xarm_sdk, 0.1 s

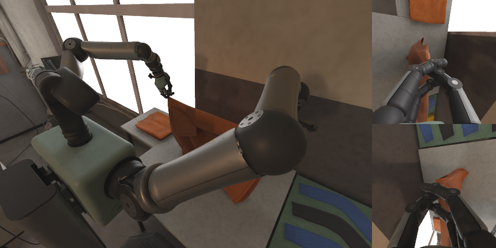R 578 -470 463, 38 1 -92, -92 6 -38, 0, tips 0 4 143, 23 -15 138, 0 15 151, -23 -15 138. L 616 149 463, 39 0 -92, 92 -6 39, 0, tips 0 -8 141, 23 15 138, 0 -19 152, -23 13 138. Base. Camera -70 -500 924, 64 50 -59, 59 -81 -4
right.set_servo_cartesian([578.3, -469.5, 463.4, -157.6, 1.9, -93.1])
right.set_gripper_position(0)
right.move_thumb(0.0, 4.0, 143.0)
right.move_index(23.0, -14.8, 138.0)
right.move_middle(0.0, 14.9, 151.1)
right.move_ring(-23.0, -14.9, 138.0)
left.set_servo_cartesian([615.9, 149.2, 463.0, 156.9, -1.2, 86.9])
left.set_gripper_position(0)
left.move_thumb(0.0, -7.6, 140.9)
left.move_index(23.0, 15.4, 138.0)
left.move_middle(0.0, -19.1, 151.6)
left.move_ring(-23.0, 13.3, 138.1)
base.move(0.0, 0.0, 0.0)

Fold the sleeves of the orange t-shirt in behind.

right.set_servo_cartesian([595.6, -471.6, 447.1, -157.0, 1.8, -93.1])
right.set_gripper_position(1)
right.move_thumb(0.0, 27.0, 124.2)
right.move_index(23.0, -14.2, 137.8)
right.move_middle(0.0, -18.3, 135.1)
right.move_ring(-23.0, -15.0, 138.0)
left.set_servo_cartesian([633.4, 148.6, 447.2, 156.2, -1.2, 86.9])
left.move_thumb(0.0, -26.3, 124.4)
left.move_index(23.0, 15.1, 138.0)
left.move_middle(0.0, 16.9, 135.7)
left.move_ring(-23.0, 13.0, 137.9)
